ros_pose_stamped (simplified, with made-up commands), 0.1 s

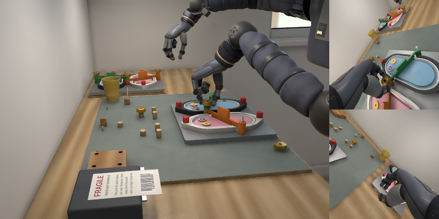R 519 -369 146, 1 0 -100, 97 26 1, 18, tips 15 31 124, 23 64 125, 6 63 125, -10 41 66, -21 39 60. L 478 8 74, 0 1 -100, -79 62 1, 11, tips 16 -28 124, 15 -65 126, 6 -44 69, -10 -41 61, -21 -40 56. Base. Camera 682 869 360, -8 -94 -33, -99 10 -3
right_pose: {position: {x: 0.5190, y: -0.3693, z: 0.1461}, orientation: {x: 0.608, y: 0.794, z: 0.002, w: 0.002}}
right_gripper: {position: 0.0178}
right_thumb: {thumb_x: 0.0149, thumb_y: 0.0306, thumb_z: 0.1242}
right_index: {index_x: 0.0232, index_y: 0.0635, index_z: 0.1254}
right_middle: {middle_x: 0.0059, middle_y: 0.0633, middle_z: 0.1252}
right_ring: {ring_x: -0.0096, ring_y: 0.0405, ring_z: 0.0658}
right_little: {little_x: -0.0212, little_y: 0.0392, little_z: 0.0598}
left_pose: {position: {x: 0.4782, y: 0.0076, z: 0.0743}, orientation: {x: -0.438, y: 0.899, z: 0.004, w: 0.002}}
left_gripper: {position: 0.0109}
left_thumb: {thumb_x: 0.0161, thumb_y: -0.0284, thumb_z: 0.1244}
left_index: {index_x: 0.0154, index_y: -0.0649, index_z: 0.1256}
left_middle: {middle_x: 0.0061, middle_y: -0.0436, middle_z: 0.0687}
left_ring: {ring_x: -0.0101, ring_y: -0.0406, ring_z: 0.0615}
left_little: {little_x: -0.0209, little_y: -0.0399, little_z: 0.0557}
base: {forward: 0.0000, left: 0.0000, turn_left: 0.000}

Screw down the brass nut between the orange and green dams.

right_pose: {position: {x: 0.5194, y: -0.3696, z: 0.1458}, orientation: {x: 0.608, y: 0.794, z: 0.002, w: 0.002}}
right_gripper: {position: 0.0177}
right_thumb: {thumb_x: 0.0150, thumb_y: 0.0309, thumb_z: 0.1242}
right_index: {index_x: 0.0232, index_y: 0.0636, index_z: 0.1254}
right_middle: {middle_x: 0.0059, middle_y: 0.0634, middle_z: 0.1252}
right_ring: {ring_x: -0.0097, ring_y: 0.0406, ring_z: 0.0660}
right_little: {little_x: -0.0211, little_y: 0.0393, little_z: 0.0598}
left_pose: {position: {x: 0.4781, y: 0.0074, z: 0.0733}, orientation: {x: -0.211, y: 0.977, z: 0.003, w: -0.002}}
left_gripper: {position: 0.0000}
left_thumb: {thumb_x: 0.0161, thumb_y: -0.0416, thumb_z: 0.1210}
left_index: {index_x: 0.0173, index_y: -0.0516, index_z: 0.1220}
left_middle: {middle_x: 0.0061, middle_y: -0.0436, middle_z: 0.0658}
left_ring: {ring_x: -0.0102, ring_y: -0.0406, ring_z: 0.0597}
left_little: {little_x: -0.0208, little_y: -0.0397, little_z: 0.0537}
